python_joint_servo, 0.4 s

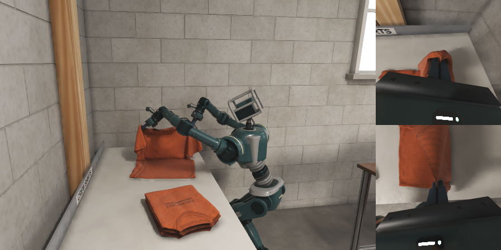R joints 104 1 -58 84 86 -98 32, 422 118 1063, 29 39 -88, 79 -61 -1, 3. L joints -50 141 61 72 76 -65 59, 671 361 1066, 72 33 -61, 42 -91 1, 3. Torso joints 218. Base. Camera -696 1623 1527, 59 -77 -23, -80 -61 0
right.servo_j([1.818, 0.010, -1.015, 1.459, 1.495, -1.716, 0.563])
right.gripper.move(0.003)
left.servo_j([-0.880, 2.457, 1.056, 1.264, 1.321, -1.141, 1.031])
left.gripper.move(0.003)
torso.move(0.218)
base.move(0.000, 0.000, 0.000)

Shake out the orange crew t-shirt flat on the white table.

right.servo_j([1.821, 0.008, -1.015, 1.463, 1.495, -1.718, 0.569])
right.gripper.move(0.000)
left.servo_j([-0.875, 2.451, 1.056, 1.273, 1.319, -1.141, 1.034])
left.gripper.move(0.000)
base.move(0.055, -0.016, -0.122)
